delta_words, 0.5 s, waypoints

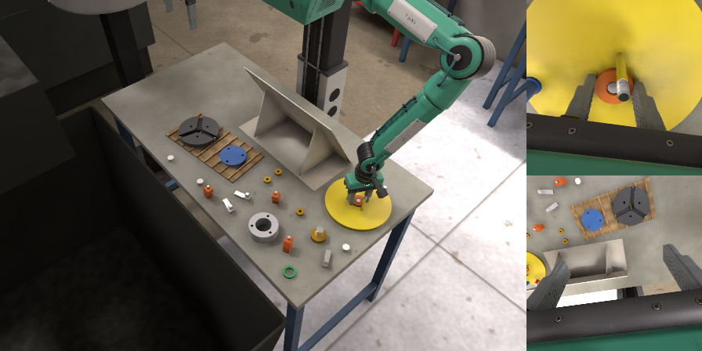R -232 623 1110, 0 100 0, -65 0 76, 110. L 309 1136 857, 0 100 1, -98 0 -20, 43. Base. Camera 2023, 0 76 65, 100 1 0

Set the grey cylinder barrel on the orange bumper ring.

R right 0 L right 0 tipaway 0 open 15 B500500500
